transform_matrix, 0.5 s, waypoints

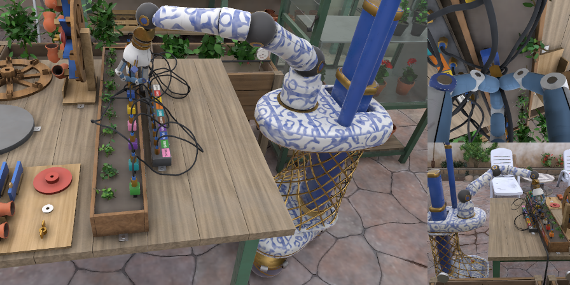R 684 -36 156, 25 -19 -95, 72 -62 31, 3, tips 0 -8 131, 8 4 133, -11 4 133. Base. Camera 702 1088 805, -22 -74 -63, -97 22 9
matrix: 0.645 0.722 0.250 0.684 0.764 -0.618 -0.187 -0.036 0.020 0.311 -0.950 0.156; gripper: 0.003; thumb: 0.000 -0.008 0.131; index: 0.008 0.004 0.133; middle: -0.011 0.004 0.133
base: 0.000 0.000 0.000

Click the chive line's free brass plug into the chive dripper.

matrix: 0.644 0.729 0.232 0.684 0.764 -0.594 -0.254 -0.034 -0.048 0.341 -0.939 0.150; gripper: 0.000; thumb: 0.000 -0.005 0.129; index: -0.001 0.000 0.126; middle: -0.001 0.000 0.126
